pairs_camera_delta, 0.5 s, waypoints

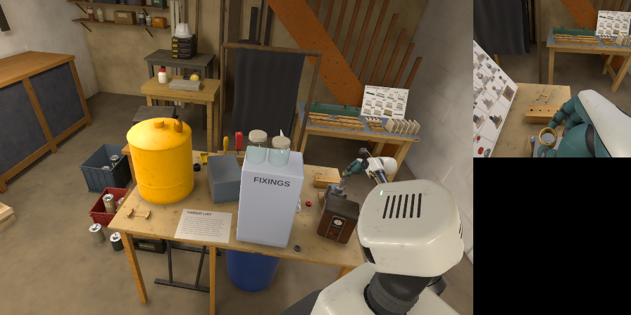R 550 77 1313, -55 54 63, 39 -51 77, 14, tips 16 26 124, 15 66 126, 7 44 67, -10 42 60, -21 41 54. Base. Camera 1038, 5 -82 -57

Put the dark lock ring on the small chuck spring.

position x=-1 y=+18 z=+16 rotation rx=+0.4 ry=+0.5 rz=+0.1 grip=-14 thumb thumb_x=+0 thumb_y=+4 thumb_z=+0 index index_x=+0 index_y=-5 index_z=-1 middle middle_x=+0 middle_y=+0 middle_z=+0 ring ring_x=+0 ring_y=+1 ring_z=-1 little little_x=+0 little_y=+0 little_z=+0 | base forward=+0 left=+0 turn_left=+0.0
